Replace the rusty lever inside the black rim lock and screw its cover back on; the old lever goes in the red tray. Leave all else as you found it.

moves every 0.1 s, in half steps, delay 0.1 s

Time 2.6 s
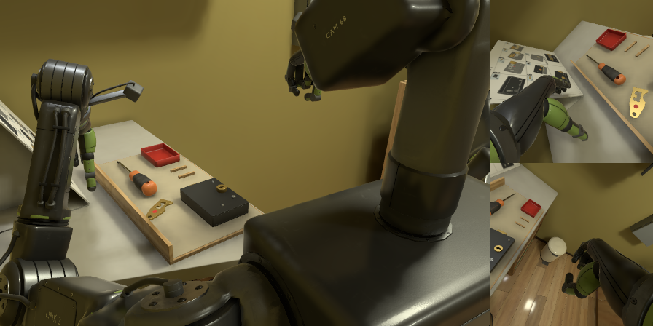C526 R529563455501600500451500587013t517526606i518565608m506544574r490540566l478539560e611550431 L425588417499600500549500413096t515512623i521394624m504394625r487393622l472396602e432600350

R500466497t500501500i500501500m500500501r500501500e499468501 L500464497e500468500
R500456497l501500500e497460500 L500456497e501458501
R499446499r500500501e496454501 L499446499e500450503
R499444499e496452501 L501446499e500450503
R500450497e500454500 L501452499e501454501
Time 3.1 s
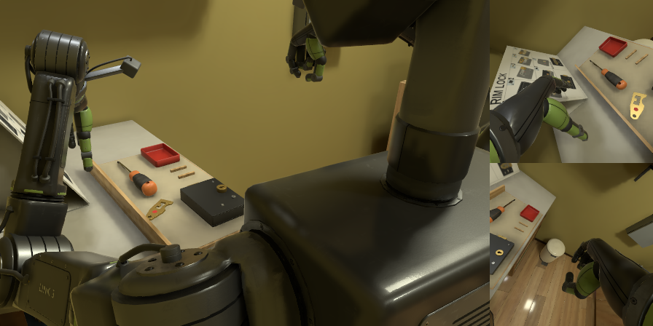C526 R529552455500600500451500587012t517528606i518566607m506544575r490540566l479539559e610541431 L425577417499600500549500413096t515512623i521394624m504394625r487393622l472396602e432591351

R500454497e500456500 L500454497e500456500
R501456499e500458500 L500454497e500458500
R500458497e500460500 L500456497e500458500
R500456497e500460500 L500456497e500458500
R500456497e500460500 L500458497e500460500
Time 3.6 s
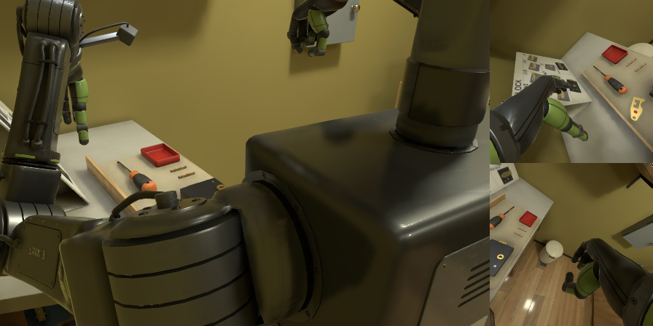C526 R529540455501600500451500587012t517528606i518566607m506544575r490540566l479539559e610528431 L425565417499600500549500413096t515512623i521394624m504394625r487393622l472396602e432578351

R500456497e500460500 L500458497e500460500
R500460497e500462500 L501460499e500462500
R500462497e500464500 L501460499e500462500
R500464497e500466500 L500462497e500464500
R501468499e501468501 L500468497e501470499
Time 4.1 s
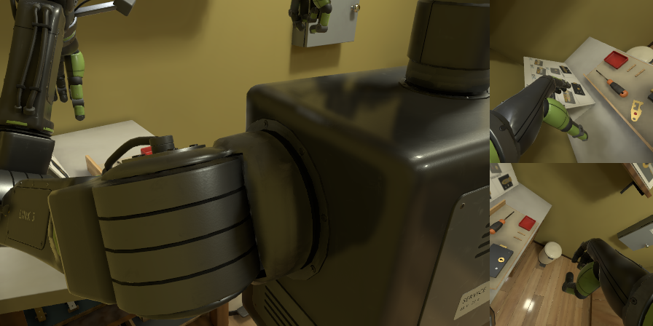C526 R529529455501600500451500587012t517528606i518566607m506544575r490540566l479539559e610517431 L425554417499600500549500413096t515512623i521394624m504394625r487393622l472396602e431567351

R503478497e504474502 L500480497e502478496
hold
R500498497
hold
hold
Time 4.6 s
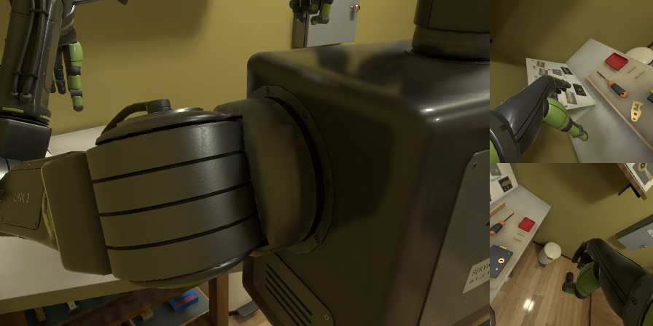C526 R529526455501600500451500587012t517528606i518566607m506544575r490540566l479539559e611512431 L425551417499600500549500413096t515512623i521394624m504394625r487393622l472396602e432563350

hold
B500499502
B499494508
B497486518
B496478529
B496470540
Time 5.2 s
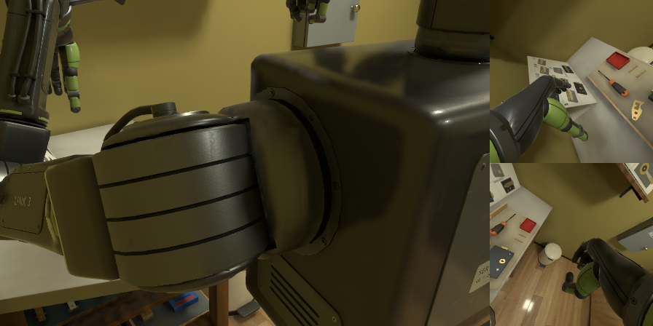C526 R527526455501600500449500586012t517528606i518566607m506544575r490540566l479539559e611512434 L424551414500600500551500414096t515512623i521394624m504394625r487393622l472396602e434563348

B495463549
B494457557
B493452564
B493448570
B494444574
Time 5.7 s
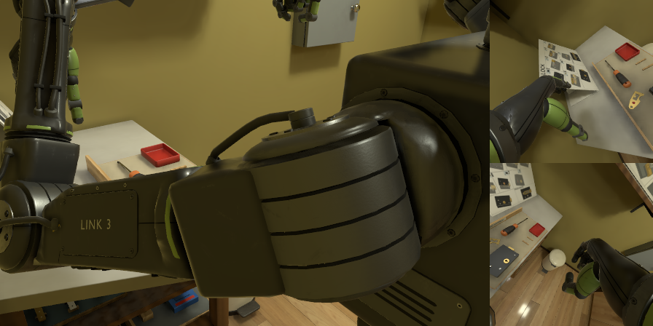C526 R522526459500600500433500574012t517528606i518566607m506544575r490540566l479539559e607512453 L429551398500600500567500426096t515512623i521394624m504394625r487393622l472396602e450563335

B494442576
B493441578
B493442577
B493443576
B493446572
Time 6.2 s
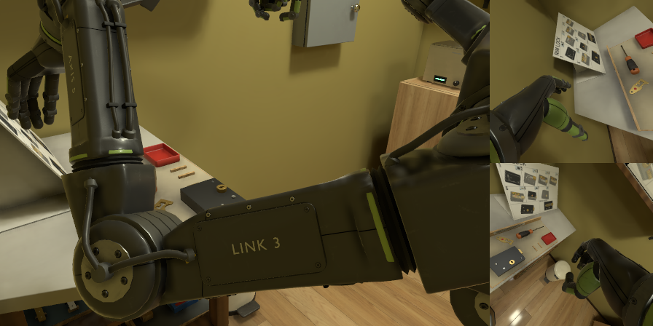C526 R512526462500600501414500551012t517528606i518566607m506544575r490540566l479539559e595512481 L441551377500600500586500448096t515512623i521394624m504394625r487393622l472396602e479563322

B494450567
B494455560
B495460553
B495467544
B496474535
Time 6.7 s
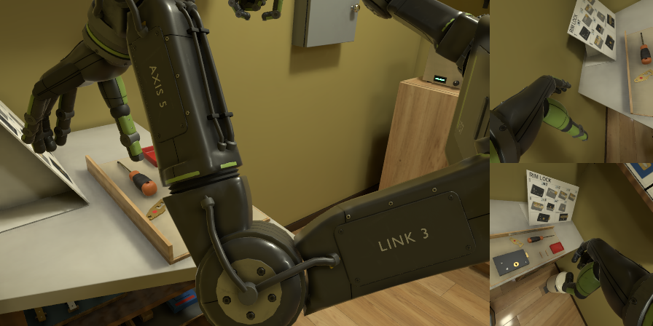C526 R503526462500600500404500529012t517528606i518566607m506544575r490540566l479539559e579512501 L455551363499600500596500471096t515512623i521394624m504394625r487393622l472396602e505563319

B497482524
B498490513
B499496506
B500494509
B500486518
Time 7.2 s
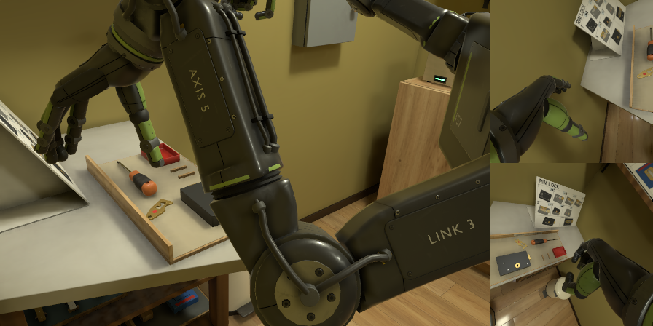C526 R500526461500600501402500521012t517528606i518566607m506544575r490540566l479539559e572512506 L460551358500600500598500479096t515512623i521394624m504394625r487393622l472396602e514563319

B500477530
B500470540
B500463549
B500457557
B500452564
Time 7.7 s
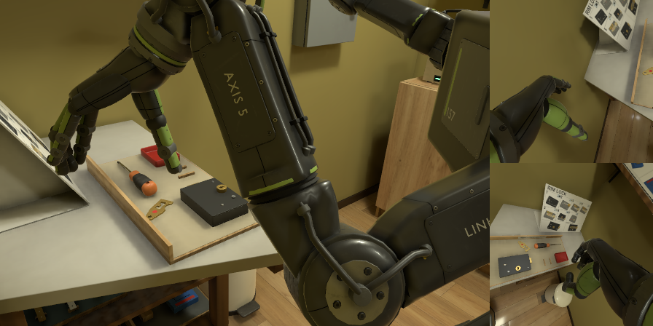C526 R494526460500600501400500509012t517528606i518566607m506544575r490540566l479539559e560512514 L467551353500600500600500491096t515512623i521394624m504394625r487393622l472396602e525562321

B501447570
B502444574
B502442577
B502441579
B502442578
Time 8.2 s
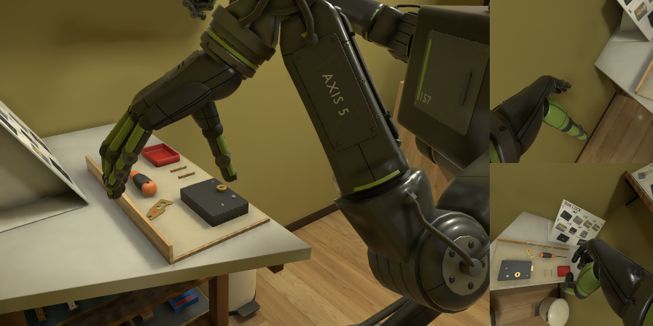C526 R481526456500600501402500482012t517528606i518566607m506544575r490540566l479539559e530512525 L484551345500600500598500518096t515512623i521394624m504394625r487393622l472396602e549563330

B502443576
B501445573
B501448570
B501453563
B501458556
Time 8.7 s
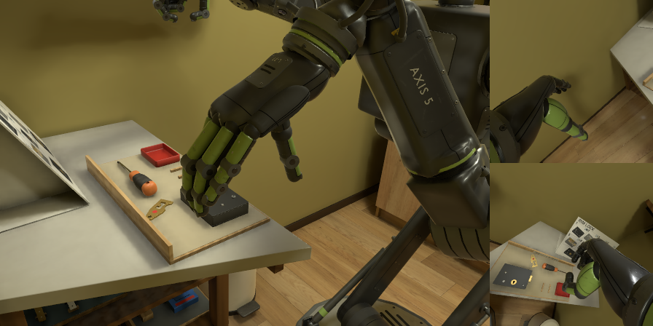C526 R469526448500600500411500454012t517528606i518566607m506544575r490540566l479539559e497512528 L503551343500600499589500545096t515512623i521394624m504394625r487393622l472396602e570563346

B500464548
B500471539
B500479528
B499486518
B499494508
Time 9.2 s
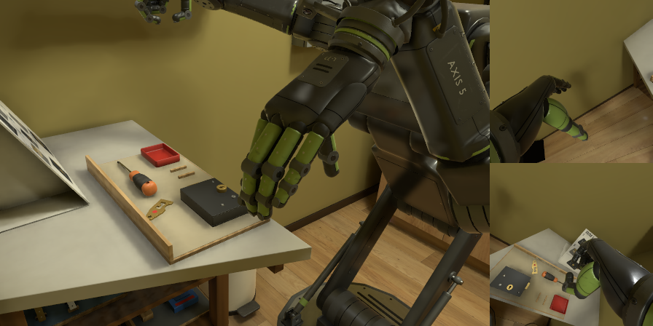C526 R463526442500600500420500440012t517528606i518566607m506544575r490540566l479539559e477512525 L514551343500600499580500560096t515512623i521394624m504394625r487393622l472396602e580563358

hold
hold
hold
hold
hold
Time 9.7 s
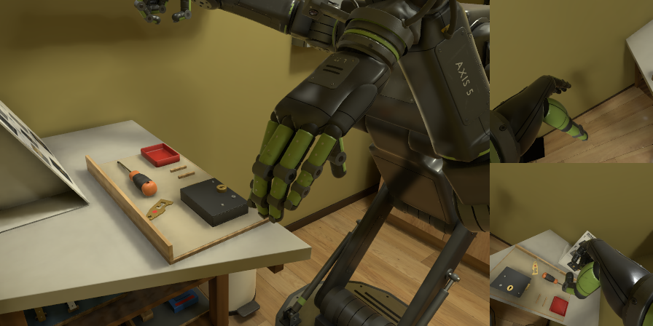C526 R463526440499600501421500439012t517528606i518566607m506544575r490540566l479539559e475512525 L516551343500600500579500561096t515512623i521394624m504394625r487393622l472396602e581563359

hold
hold
hold
R509512498500502500500
R517528495500506500500
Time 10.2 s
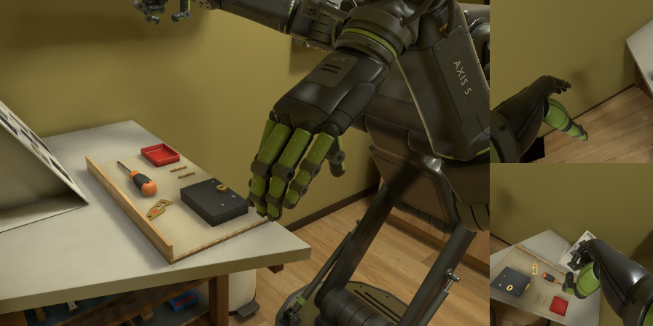C526 R463526441500600500421500439012t517528606i518566607m506544575r490540566l479539559e475512525 L516551343500600499579500561096t515512623i521394624m504394625r487393622l472396602e581563359

R527548492500508500500
R535564488500510500500
R539576487500514500500
R542582484500516500500
R545586484500514500500
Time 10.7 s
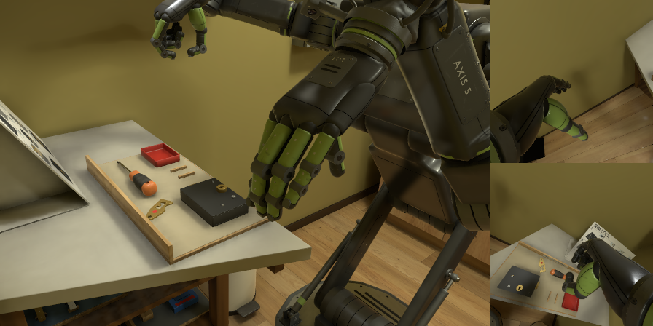C526 R471543438500600500415500447012t517528606i518566607m506544575r490540566l479539559e474516523 L516551343500600499579500561096t515512623i521394624m504394625r487393622l472396602e581563359

R545586484500514500500
R543584485500514500500
R543586485500516500500
R543586485500516500500
R545586484503514500500
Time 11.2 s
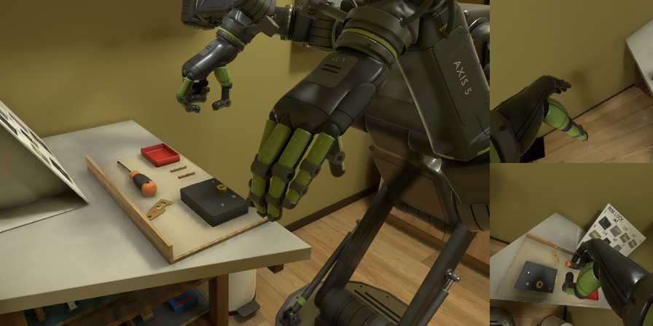C526 R483567433500600500408500460012t517527606i518566607m506544575r490540566l479539559e471524514 L516551343500600499579500561096t515512623i521394624m504394625r487393622l472396602e581562359

R545586484503514500500
R542584487500514500500
R536580489500512500500
R529576490500510500500e507528459
R520566493499508501500e505512469
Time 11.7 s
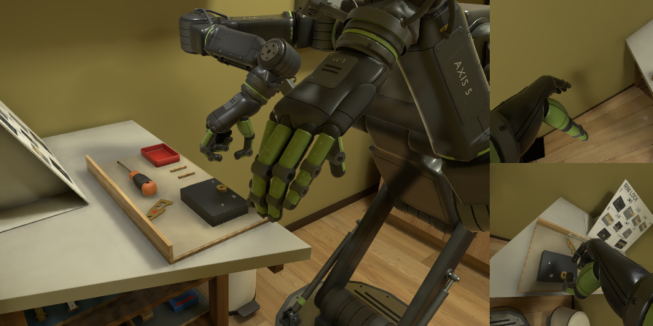C526 R494591429500600501404500471012t517527606i518566607m506544575r490540566l479539559e472536499 L516551343500600499579500561096t515512623i521394624m504394625r487393622l472396602e581563359

R511552498e505512479
R506538500e502516493
R501522501
R500510503
hold
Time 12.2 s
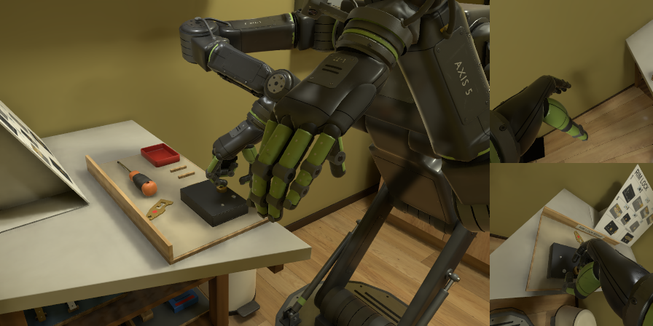C526 R496602428499600500404500474012t517527606i518566607m506544575r490540566l479539559e473540494 L516551343500600499579500561096t515512623i521394624m504394625r487393622l472396602e581563359

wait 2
R501500501
R504504502
R504508502
R504508502
R504510502
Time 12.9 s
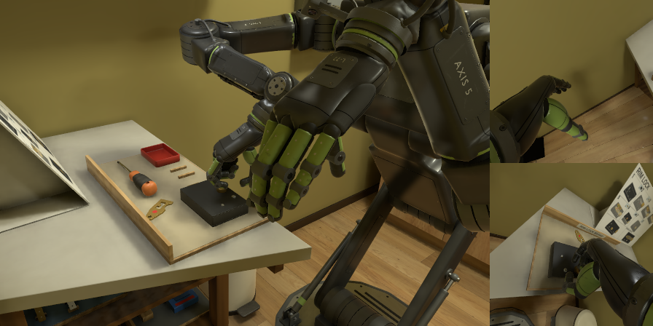C526 R496604428500600500404500474012t517527606i518566607m506544575r490540566l479539559e473541494 L516551343500600499579500561096t515512623i521394624m504394625r487393622l472396602e581563359

R504510502
R503508500501500499500
R501508501
R501508501
R500508503
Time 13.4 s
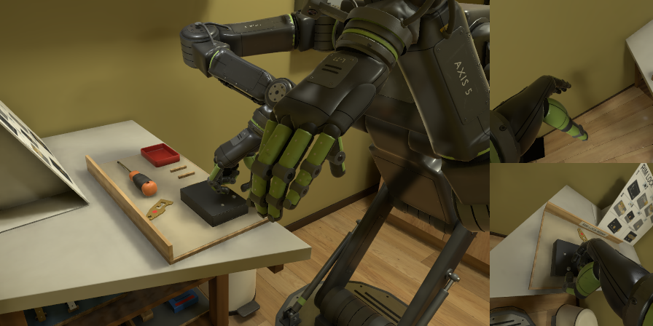C526 R497607428500600501404500473012t517527606i518566607m506544575r490540566l479539559e473543493 L516551343500600499579500561096t515512623i521394624m504394625r487393622l472396602e581563359

R501508501
R501510501
R501510501
R501510501
R501508501
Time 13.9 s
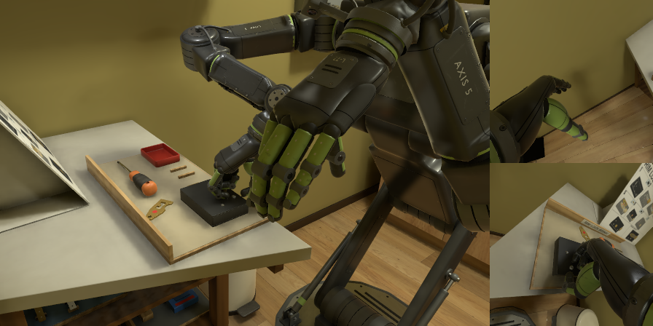C526 R497610428500600501404500474012t517527606i518566607m506544575r490540566l479539559e473544493 L516551343500600499579500561096t515512623i521394624m504394625r487393622l472396602e581563359

R501498501
Ri499501502
hold
Ri499501501
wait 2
R500496506500510500500i499502501
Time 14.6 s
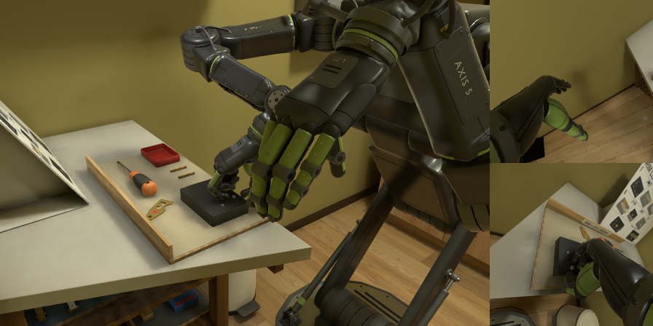C526 R497610428500600500404500474012t517527606i517566607m506544575r490540566l479539559e474544493 L516551343500600500579500561096t515512623i521394624m504394625r487393622l472396602e581563359

R497496508499520501500t500504500i500497501
R497496505499526501500t500506498i501494497m500500498r500500499e502496485
R500498503500530500500t501515494i503485492m500500497r500500497l500500498e504482472
R501498501500532500500t503522489i505479487m500500497l500500497e506478468
R504498502500532500500i503484491m500500497r500500497l501500497e507484469
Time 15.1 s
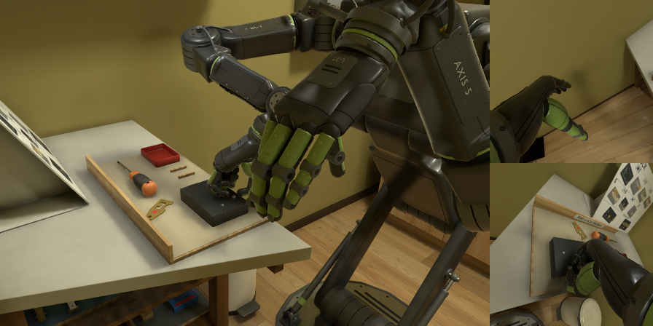C526 R496610429500600500400500492002t518534604i519559605m506544573r490540565l479539559e474543489 L516551343500600499579500561096t515512623i521394624m504394625r487393622l472396602e581562359

R504496502500532500500t499491504i498509506m500500502r500500502l500500502e510482467
R501498501501530499500m500500502r500500502e510482469
R501498501500520500500t499491504
Rm500500501r500500501
Rm500500501
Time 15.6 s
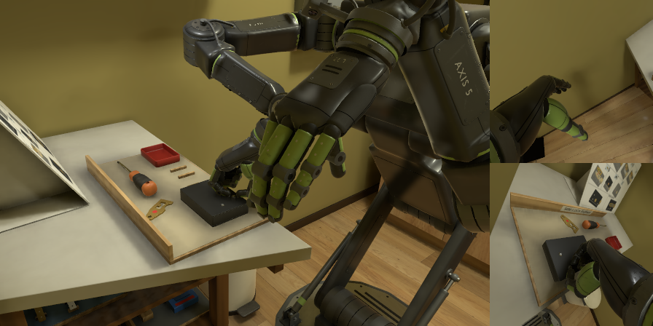C526 R496610429500600500402500519004t517533605i518561607m506544573r490540565l479539559e476539482 L516551343500600500579500561096t515512623i521394624m504394625r487393622l472396602e581563359

hold
hold
hold
R500498500t500505500i500496500e500490497
R497498500501498499500e500486497
Ri500495500e502488496
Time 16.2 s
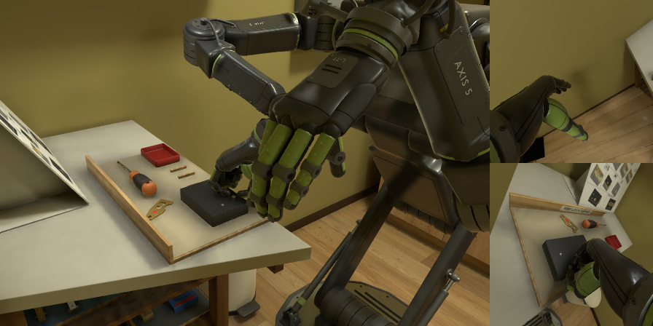C526 R496610429500600500402500519002t517535606i518560608m506543574r490540566l479539559e476539481 L516551343500600500579500561096t515512623i521394624m504394625r487393622l472396602e581563359

Ri500495500
Rt500496500i500495500
R501498501499498501500i500495500e500488497
R501498501500496500500t500500499i500498498
R501498501500490500500t501503499i501497498m500500498r500500498l500500499
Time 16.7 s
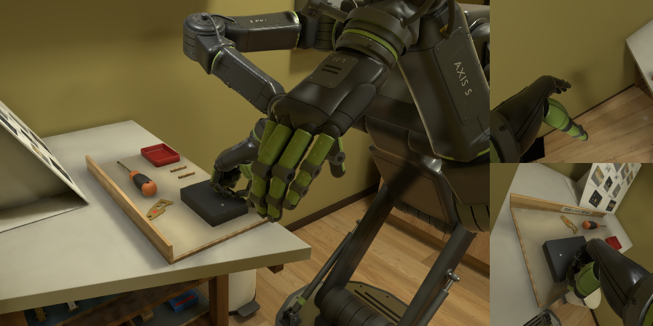C526 R495610429500600500402500517001t517534606i519555608m506543574r490540566l479539559e476536481 L516551343500600499579500561096t515512623i521394624m504394625r487393622l472396602e581563359

R501498501500466500500t501505499i501497498m500500497l500501498
R500498500500438500500i501496498m500500497r500500497
R500498500497426500500t500504498i501495497m500500497l501500498e483480553
R499498501497424500500t500505498i501494497r500501498l500500498
R497498500500424500500t500506497m500500498r499501498l500500498
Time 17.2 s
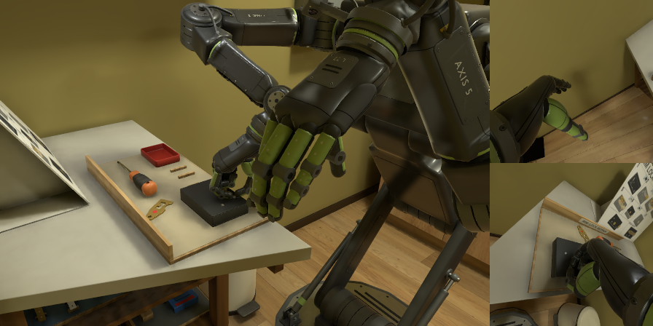C526 R495610428500600500404500471000t518536606i519555608m507544570r491540563l479540557e474532488 L516551343500600500579500561096t515512623i521394624m504394625r487393622l472396602e581563359

R499498499499422501500i501493497m500500498r499501498l500501498
R499498499497424500500t500508496i501493496m500500498r500501498
R499498499499424499500t501509496i501492496m500500498r500501498l500501498
R499498499500424500500t501510495i501491495e495500569
R496498498499424501500e498514564
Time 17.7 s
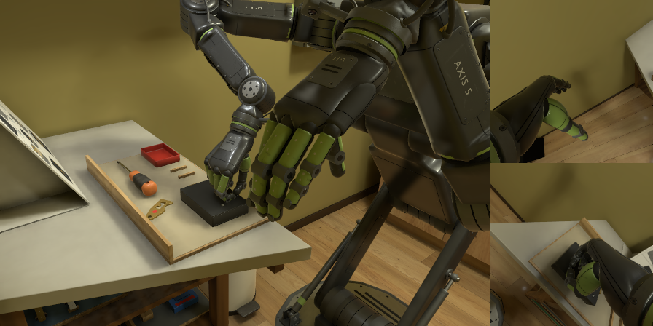C526 R495610428501600501449501414000t518536607i519554608m507544567r490542560l478541554e471526506 L516551343500600500579500561096t515512623i521394624m504394625r487393622l472396602e581563359

R499498499499424501500t501511494i502490494m500501498r500500498l501500499e501492540
R497498497497430500500
R497498497499456499500t500512493i502489493m500501498l500500499
R497498497500484500500t500510495i500492495m500500499e500490497
Rt500503498i499497498m500500501
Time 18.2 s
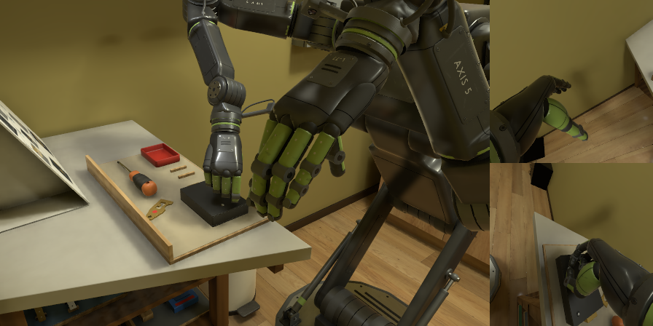C526 R495610428500600500504500400000t518536607i521554608m507545565r490542558l478541552e472521514 L516551343500600499579500561096t515512623i521394624m504394625r487393622l472396602e581562359

R497498500500510500500t500499500i499501500r500500501l500500501
R497500503501542499500t500497500i500504500
R500500506501574499500t500495501i500506500
R500500506501590501500t500496500i500506500
R501498504501594501500t500500499i500504500m500499504r500500502l500500502e500540446
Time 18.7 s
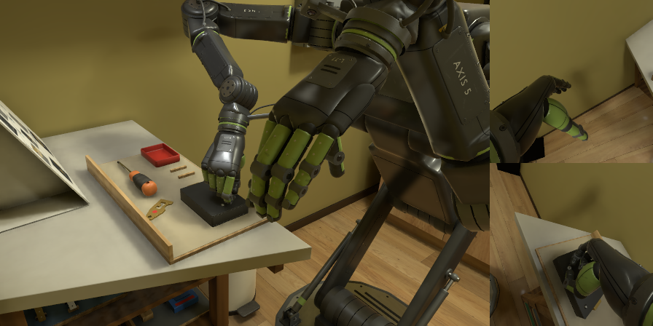C526 R495610428501600501467501405005t518532607i519558608m507545566r490542559l478541553e471530516 L516551343500600499579500561096t515512623i521394624m504394625r487393622l472396602e581562359

R504498502501596501500i499502500m500499505l500500503
R504498502501596501500m500500506l501498504
R505500503501594501500t499501500m500500505r500500502
R505500503501594501500l501499503
R507500505503596500500r500500502e522512411
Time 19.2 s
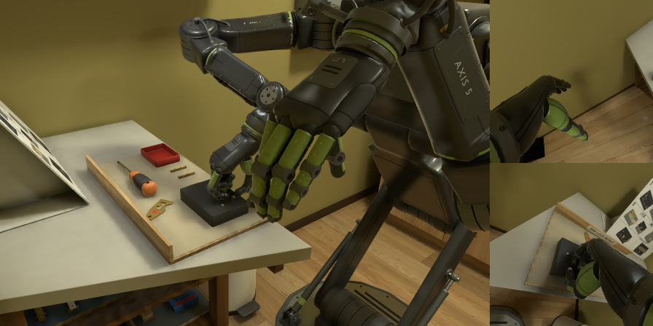C526 R495610428500600499406500466005t518533606i518561608m507544573r490542562l479539558e472540499 L516551343500600499579500561096t515512623i521394624m504394625r487393622l472396602e581562359

R508498503503590500500r500500502e525472408
R507496502503560500500r500500502l500500501e519470437
hold
Rr500499501
Rt500504500i500495500r500499502
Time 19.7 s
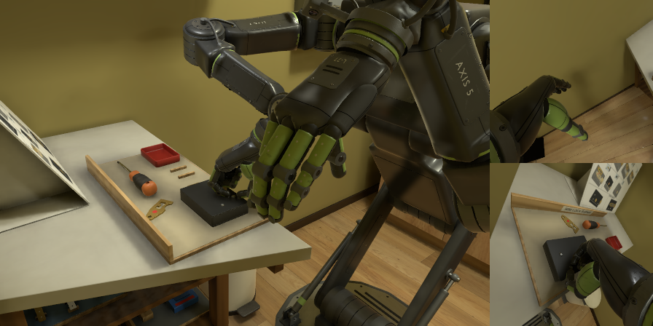C526 R496610428501600500402501518004t517533606i518561608m507544574r490542564l479539560e476539482 L516551343500600500579500561096t515512623i521394624m504394625r487393622l472396602e581562359

R500498503r500499502e502494496
Rt500504500i500495500e503484492
Ri500495500
Rt500497500i500495500
R501500501500500500500t501500498i501496497r500500499l500500499
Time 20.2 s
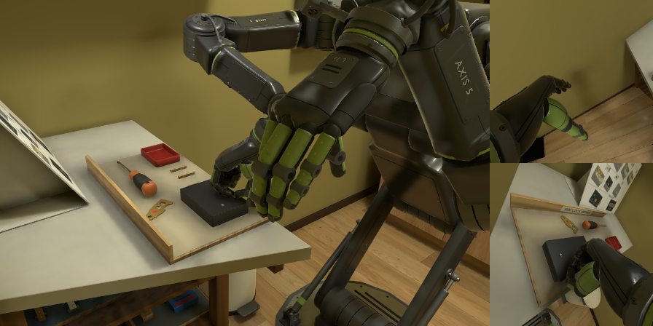C526 R496609429500600500402500518000t517537607i518556609m507544574r490540566l479539560e476536481 L516551343500600500579500561096t515512623i521394624m504394625r487393622l472396602e581562359

Rt501501498i501497497m500500498r500500498l500500498
R504500502t501504498i501496497m500500497r500500497
R504498502500498500500i501495498r500500497l501500498e500490497
R503498500500496500500t500504499i501494498m500500497r500500497l501501498e500486497
R503498500500492500500t500505498i501493497m500500497l501501498
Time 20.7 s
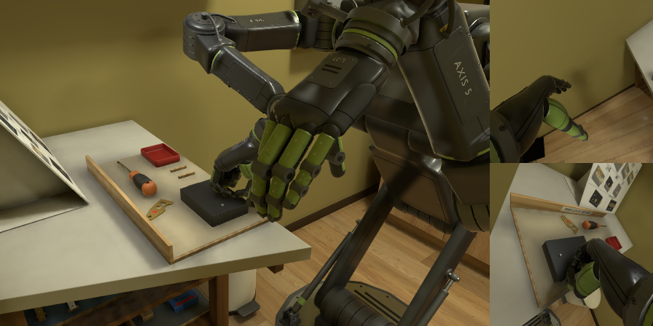C526 R495610429500600500401500517000t518536605i519555608m507544571r490540563l479539557e476535481 L516551343500600499579500561096t515512623i521394624m504394625r487393622l472396602e581563359

R501498501500468500500r500501498l500501498
R500500500499440501500t500506497i501492496m500500498
R500500500499426501500t501507497i502492495m500500498r500501498l500500498e480486556
R500498500499424499500t501508496i502491495
R499498499499424499500m500500498r499501498
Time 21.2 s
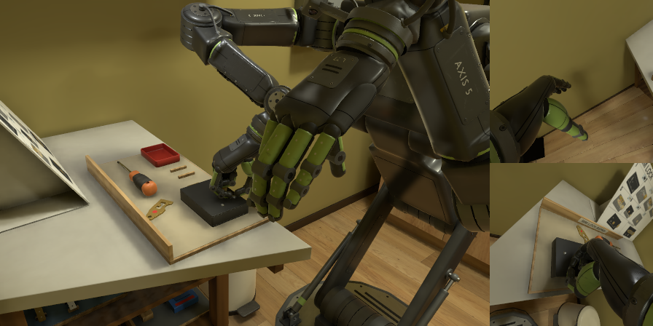C526 R495610429500600500404500472000t518536606i519555608m507544567r490541560l479540554e474532488 L516551343500600500579500561096t515512623i521394624m504394625r487393622l472396602e581563359

R499498499499422501500
R499498499499424501500t501510495i501490494l500501499
R499498499500424500500t501511494i501489493m500501499r500500499
R499498499500424500500e496496565
R499498499497424500500t501512493i502488492m500501498r500501498l500500499e498506564
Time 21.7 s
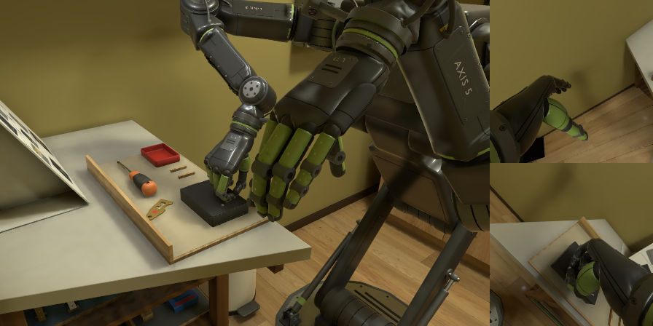C526 R495610428500600501447501415000t518536606i521554608m507544565r490542558l478541553e471526506 L516551343500600500579500561096t515512623i521394624m504394625r487393622l472396602e581563359

R500500497499424499500e501494540
R502498496500426500500
R499498496497452500500
R497496497497482500500t501511494i502490494m500500499r500500499l500501499
Rt500505498i501497498m500500499l500500499
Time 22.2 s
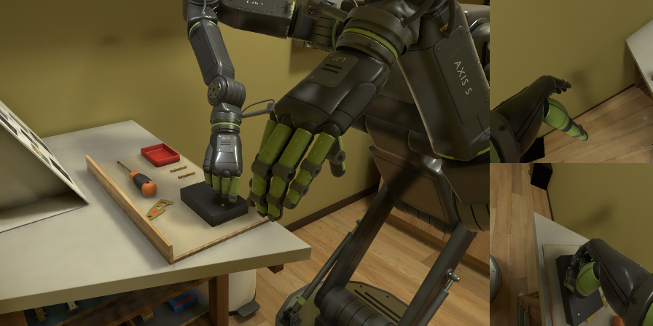C526 R495610428501600500503500400000t518535606i519554608m507545563r490543557l478541552e472521513 L516551343500600499579500561096t515512623i521394624m504394625r487393622l472396602e581563359

R499498499500506500500t500499500i500501500m500500501r500500501l500500501
R500500503501536501500t499497500i499504500m500500501r500500501l500499501
R500500506503570500500t500495501i499506500
R500498506501590501500t500497500i499506500m500500502r500499501l501500501
R501498504501596501500t500501500m500499505r500500502l501499504
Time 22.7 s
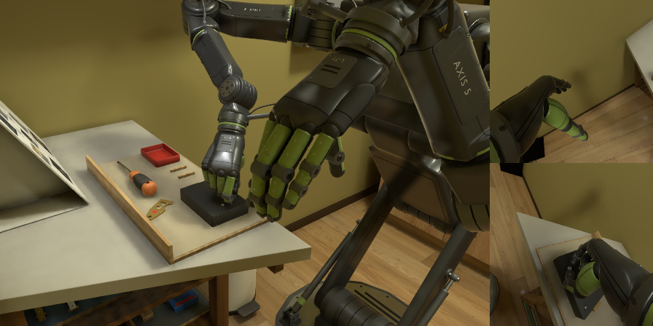C526 R495610428501600501469501405005t518531607i519558608m507545564r490543557l477541552e471529516 L516551343500600499579500561096t515512623i521394624m504394625r487393622l472396602e581563359

R503498503500596500500m500499507r500497504
R505498503501594501500m499499507r500498506l500500503
R505500503501594501500r500499505l500500503
R505500503501594501500
R507500505503596500500m500500502r500500502e524510406
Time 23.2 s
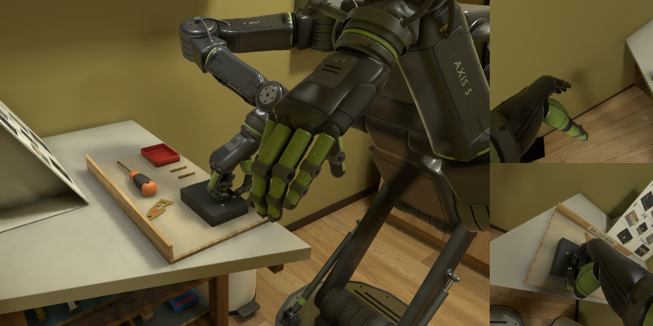C526 R495610428501600499407501464004t518533607i518561608m506543573r490540564l478540557e472540499 L516551343500600499579500561096t515512623i521394624m504394625r487393622l472396602e581563359

R508498503503592500500r500500502l501500501e525474408
R507496502504562502500e519466435
R503496500501526501500l501499501
hold
hold
